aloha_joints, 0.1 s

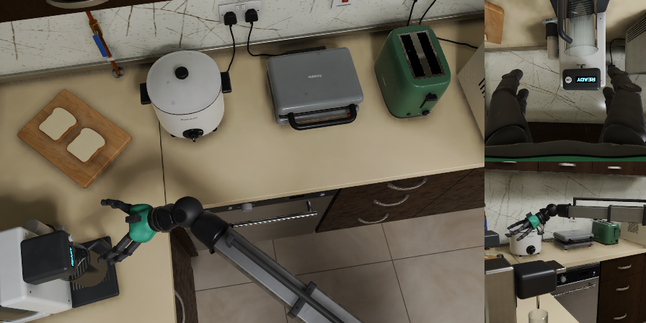R joints -44 150 193 52 -49 -153, 660 786 274, 7 88 -46, -100 7 0, 126, tips 18 -74 147, 18 74 147, -18 74 147, -18 -74 147. Torso joints 958. Camera 348 465 1334, 39 -4 -92, -15 -99 -2
[-0.763, 0.150, 0.193, 0.909, -0.852, -2.672, 1.00, 0.018, -0.074, 0.147, 0.018, 0.074, 0.147, -0.018, 0.074, 0.147, -0.018, -0.074, 0.147, 0.958]

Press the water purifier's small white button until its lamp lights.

[-0.775, 0.151, 0.194, 0.907, -0.850, -2.669, 1.00, 0.018, -0.074, 0.147, 0.018, 0.074, 0.147, -0.018, 0.074, 0.147, -0.018, -0.074, 0.147, 0.958]
